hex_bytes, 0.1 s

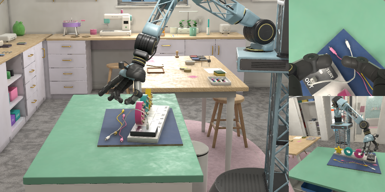R -94 473 1734, -35 85 -38, -70 3 71, 17, tips 0 -21 158, 30 124 157, 0 19 160, -30 125 157. Camera 1445, 0 25 97, 100 1 0

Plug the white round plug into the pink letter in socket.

81A86087286281F72CE3A800800800800800800800800800800800800
